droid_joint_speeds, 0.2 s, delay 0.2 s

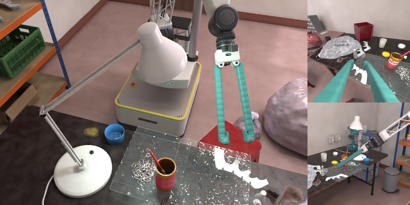R joints -38 11 119 101 -10 98, 818 506 842, 68 32 -66, 31 -94 -14, 54. Torso joints 100. Camera 1424 399 1578, -66 -21 -72, -30 95 0

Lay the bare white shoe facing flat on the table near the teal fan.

[-0.11, 0.34, -0.46, 0.83, -0.71, -0.46, 0.72, 0.000]
